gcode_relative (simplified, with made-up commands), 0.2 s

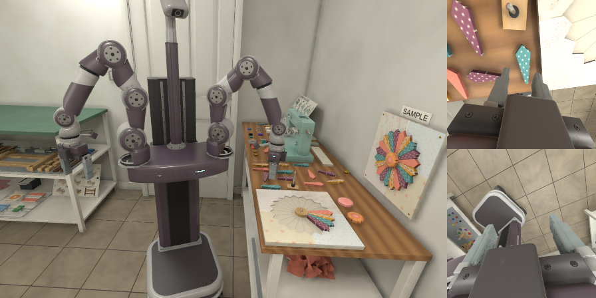R 92 -393 128, 0 0 -100, -56 -83 0, 94. L 190 403 70, 1 0 -100, 77 -64 1, 40. Base. Camera 1017 -108 576, -88 29 -38, 30 95 3

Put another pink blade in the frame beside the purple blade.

T2 G91 G1 X-53.0 Y4.6 Z-0.1 A0.0 B0.3 C6.0 S40.5
